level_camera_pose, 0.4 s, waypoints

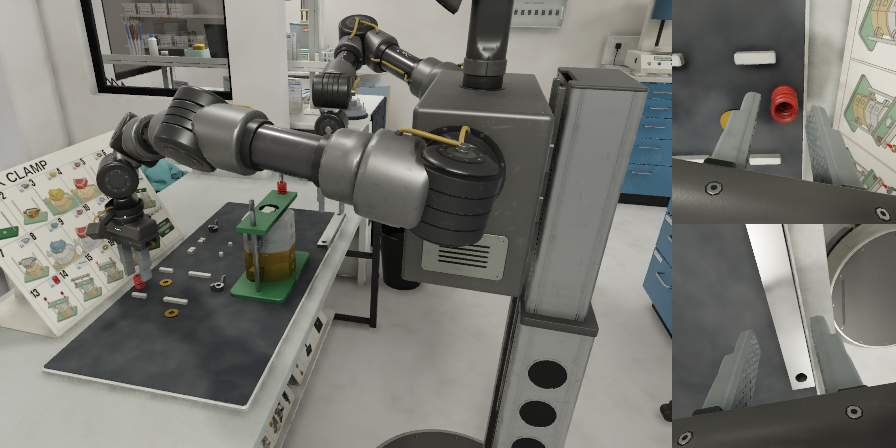R -9 489 1125, 0 100 0, 97 0 -22, 40. L -402 518 861, 0 100 0, -88 0 47, 36. Base. Camera 1386, 0 43 90, 100 0 0
R498622531500600500597500478040 L400629465500600500412500547036 B500500500

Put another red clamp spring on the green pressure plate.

R498622531500600499597500477040 L399633465500600500412500547036 B500500499
